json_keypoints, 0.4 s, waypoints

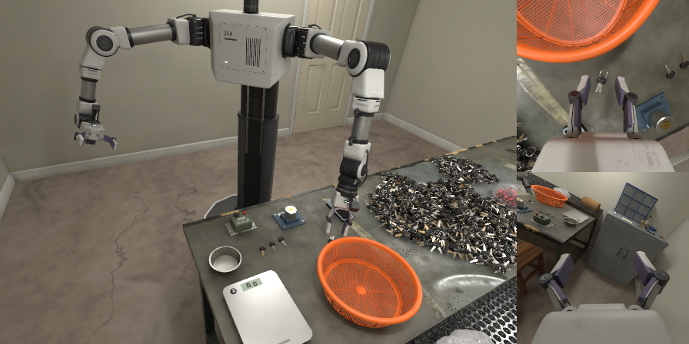R 609 -354 228, 55 83 -7, 77 -48 41, 96. L 540 507 68, 34 -1 -94, 23 -97 10, 42. Camera 1281 459 727, -80 -25 -54, -33 94 5
{"right": {"points": [543.0, -454.0, 236.6, 564.6, -326.6, 203.9, 654.3, -382.4, 251.8]}, "left": {"points": [499.3, 508.4, 180.7, 546.9, 476.8, 70.7, 532.3, 537.0, 64.7]}}

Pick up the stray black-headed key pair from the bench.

{"right": {"points": [542.9, -453.9, 236.5, 564.6, -326.5, 203.9, 654.2, -382.3, 251.9]}, "left": {"points": [499.4, 504.2, 155.8, 544.4, 471.4, 45.1, 545.4, 533.4, 44.5]}}
